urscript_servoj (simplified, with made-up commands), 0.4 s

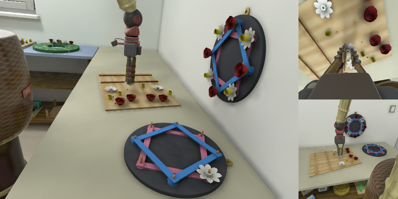R joints -21 33 35 83 0 29 35, 579 214 853, 0 0 -100, -23 -97 0, 14. Torso joints 313. Base. Camera 513 -656 1161, 18 89 -42, 98 -15 10
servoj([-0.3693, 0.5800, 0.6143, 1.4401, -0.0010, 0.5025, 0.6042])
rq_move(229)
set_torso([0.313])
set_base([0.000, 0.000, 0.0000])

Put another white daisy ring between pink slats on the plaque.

servoj([-0.2138, 0.5999, 0.5813, 1.3957, 0.0024, 0.5611, 0.3826])
rq_move(232)
set_base([0.000, 0.000, 0.0001])
